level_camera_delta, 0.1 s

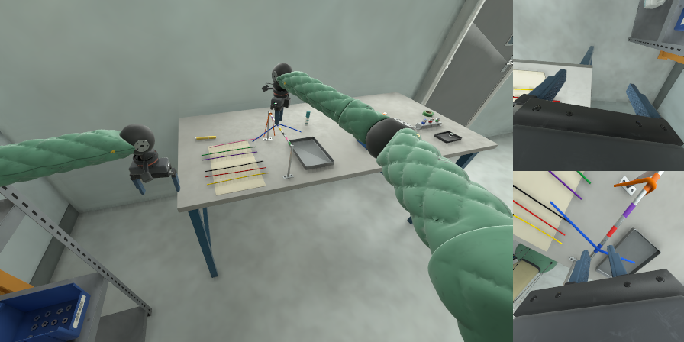R 107 495 905, 0 100 -1, 43 1 90, 32. L -338 545 503, 0 100 0, -99 0 -12, 110. Head -7 42. Camera 700, 0 67 74, 100 0 0

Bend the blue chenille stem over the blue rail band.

R499500500500556500508 L500500500500500500500
